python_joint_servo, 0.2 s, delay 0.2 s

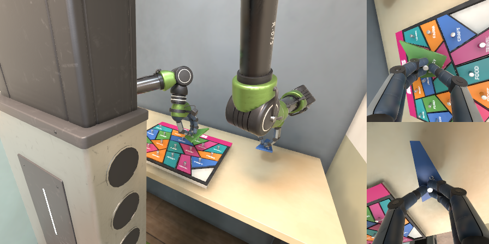R joints 22 11 85 40 -97 90, 521 -320 894, 0 1 -100, -31 -95 0, 0, tips 0 -9 145, 12 8 147, -12 8 147. L joints -37 -10 113 15 -110 20, 360 -29 925, 39 -33 -86, -85 23 -47, 0, tips 0 9 146, 12 -8 147, -12 -9 147. Torso joints 744. Base. Camera -284 -296 1267, 83 40 -40, 46 -88 8
right.servo_j([0.380, 0.185, 1.477, 0.705, -1.688, 1.579])
right.gripper.move(0.000)
right.move_thumb(0.000, -0.009, 0.145)
right.move_index(0.012, 0.008, 0.147)
right.move_middle(-0.012, 0.008, 0.147)
left.servo_j([-0.654, -0.167, 1.966, 0.254, -1.927, 0.346])
left.gripper.move(0.000)
left.move_thumb(0.000, 0.009, 0.146)
left.move_index(0.012, -0.008, 0.147)
left.move_middle(-0.012, -0.009, 0.147)
torso.move(0.744)
base.move(0.000, 0.000, 0.000)

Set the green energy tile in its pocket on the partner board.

right.servo_j([0.381, 0.185, 1.476, 0.706, -1.688, 1.578])
right.move_thumb(0.000, -0.005, 0.144)
right.move_index(0.012, 0.005, 0.145)
right.move_middle(-0.012, 0.005, 0.146)
left.servo_j([-0.914, 0.002, 1.689, 0.642, -1.866, 1.178])
left.move_thumb(0.000, 0.006, 0.145)
left.move_index(0.012, -0.005, 0.146)
left.move_middle(-0.012, -0.006, 0.146)
